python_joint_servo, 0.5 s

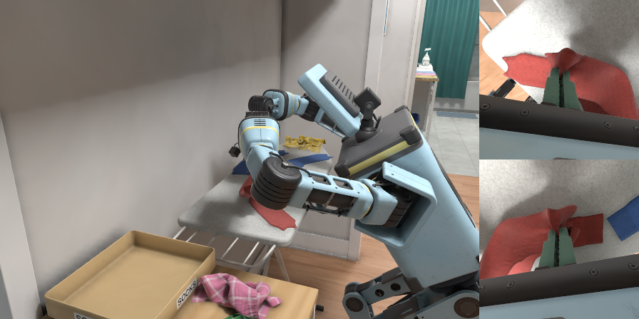R joints 148 22 -91 89 -68 97 -97, 514 -75 988, -1 1 -100, -26 -97 0, 3. L joints 145 39 -85 108 111 -101 111, 465 162 984, 1 -1 -100, 64 -77 1, 3. Torso joints 285. Base. Camera 162 1256 1466, 29 -90 -33, -95 -31 -1
right.servo_j([2.581, 0.381, -1.596, 1.550, -1.179, 1.699, -1.686])
right.gripper.move(0.003)
left.servo_j([2.538, 0.681, -1.490, 1.880, 1.936, -1.763, 1.944])
left.gripper.move(0.003)
torso.move(0.285)
base.move(0.000, 0.000, 0.000)

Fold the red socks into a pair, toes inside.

right.servo_j([2.579, 0.403, -1.591, 1.613, -1.176, 1.688, -1.646])
right.gripper.move(0.000)
left.servo_j([2.535, 0.695, -1.484, 1.931, 1.945, -1.754, 1.981])
left.gripper.move(0.002)
